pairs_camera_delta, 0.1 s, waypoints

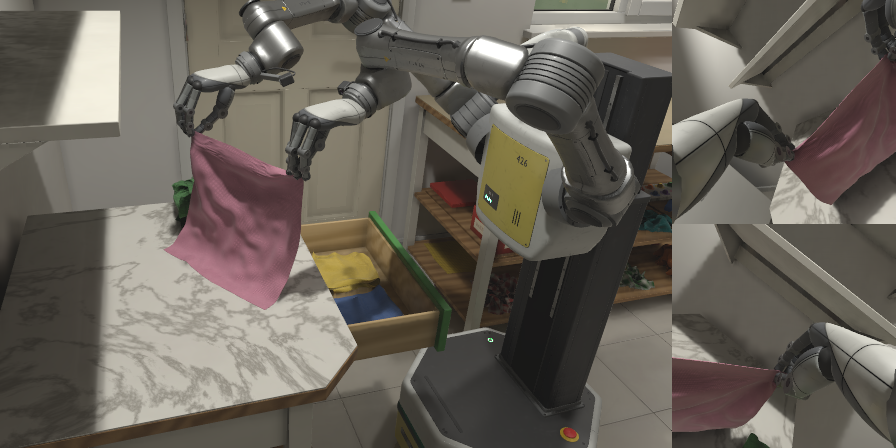R -272 -182 1132, -41 87 25, -78 -19 -60, 0, tips 18 46 132, 25 61 135, 6 63 136, -11 57 131. L -67 -95 1017, -37 91 19, 66 12 74, 0, tips 18 -46 135, 24 -57 136, 6 -55 136, -11 -51 131. Base. Camera 1457, 5 -87 -49

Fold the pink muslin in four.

R: position x=+0 y=-19 z=-11 rotation rx=-0.1 ry=-1.4 rz=-0.7 thumb thumb_x=+0 thumb_y=+12 thumb_z=-5 index index_x=-2 index_y=-9 index_z=-3 middle middle_x=+0 middle_y=-7 middle_z=-3 ring ring_x=+0 ring_y=+1 ring_z=+0 | L: position x=+22 y=-37 z=+23 rotation rx=+0.5 ry=-6.3 rz=-3.7 thumb thumb_x=+2 thumb_y=-22 thumb_z=-9 index index_x=-2 index_y=+14 index_z=-6 middle middle_x=+0 middle_y=+7 middle_z=-3 ring ring_x=+0 ring_y=-1 ring_z=+0 | base forward=+0 left=+0 turn_left=+0.0
